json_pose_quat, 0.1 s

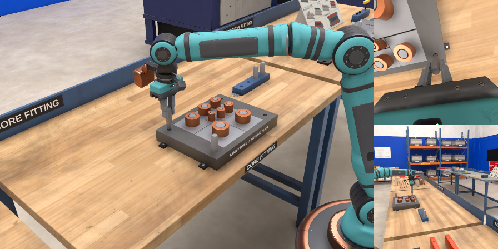R 669 409 973, 1 0 -100, 2 100 0, 21. Camera -150 1231 1619, 57 -64 -51, -75 -66 -2
{"arm": {"position": [0.669, 0.409, 0.973], "rotation": [0.006, 0.008, 1.000, -0.001], "gripper": 0.021}}

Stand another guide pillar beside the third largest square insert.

{"arm": {"position": [0.670, 0.408, 0.969], "gripper": 0.000}}
